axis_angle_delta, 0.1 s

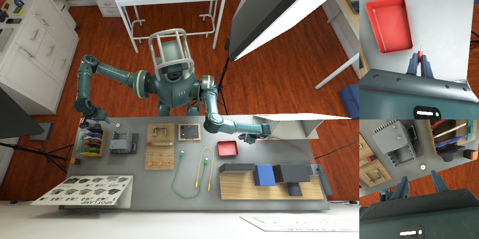R 340 -396 237, 0 0 -100, 0 -100 0, 60. L 293 472 74, -6 -30 -95, -98 20 0, 11. Base. Camera 648 152 1143, -38 -9 -92, -13 99 -4

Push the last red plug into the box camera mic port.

right position: 0.0 0.0 0.0
left position: 2.5 4.2 1.8; rotation: -0.02 -0.10 0.99 9.6; gripper: 0.1
base: 0.0 0.0 0.0
